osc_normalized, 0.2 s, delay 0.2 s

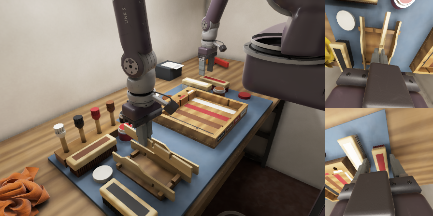R 484 -341 896, 1 0 -100, -7 -100 0, 62. L 337 254 902, 0 0 -100, -8 -100 0, 5. Base. Camera -7 579 1276, 56 -66 -50, -77 -64 -2

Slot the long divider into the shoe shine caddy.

[0.000, -0.003, -0.001, 0.000, 0.000, 0.000, -0.32, -0.036, -0.228, -0.002, 0.000, 0.006, -0.229, 1.00, 0.000, 0.000, 0.000]
